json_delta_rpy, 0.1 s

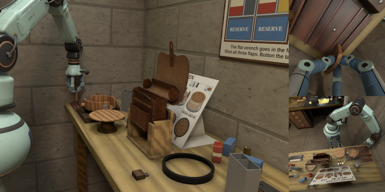R 401 388 72, 0 -1 -100, -100 8 0, 8, tips 0 -12 147, 10 7 147, -10 7 146. Base. Camera -121 -909 377, 60 77 -23, 79 -61 4

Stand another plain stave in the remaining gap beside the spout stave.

{"arm": {"position": {"x": -1.3, "y": -13.7, "z": 12.5}, "rotation": {"roll": 0.0, "pitch": -0.1, "yaw": -4.2}, "grip": 0.00}}
